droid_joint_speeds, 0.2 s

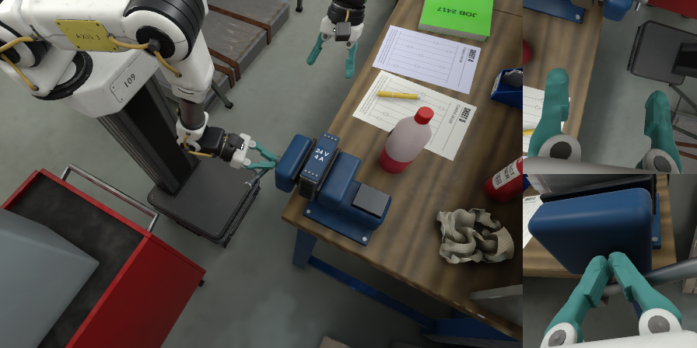R joints -17 75 1 120 3 -87 -1, 446 -57 115, 92 25 -31, 26 -97 0, 0. L joints 29 41 32 99 2 46 -96, 492 137 269, 0 -37 -93, -100 1 0, 72. Torso joints 862. Camera 631 -352 762, -26 36 -90, 87 49 -6

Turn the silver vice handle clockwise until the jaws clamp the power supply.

[0.09, 0.79, -0.11, -0.73, -0.12, -0.06, 0.08, 1.00, 0.02, -0.01, 0.01, 0.02, 0.01, -0.01, -0.01, 0.00, 0.000]
